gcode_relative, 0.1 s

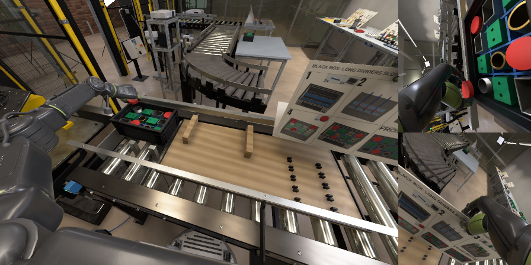R 545 -449 397, 10 -1 -99, 99 -11 10, 0, tips 14 41 123, 23 54 124, 4 52 125, -10 43 56, -22 42 51. L 674 494 127, 55 34 -77, -52 86 1, 30, tips 15 -16 124, 15 -76 125, 7 -45 63, -10 -43 56, -22 -42 51. Base. Head 10 47. Camera 103 14 555, 67 12 -73, 17 -98 0

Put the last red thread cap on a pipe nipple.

T2 G91 G1 X0.0 Y0.2 Z-0.3 A0.0 B0.0 C0.0 S14.9
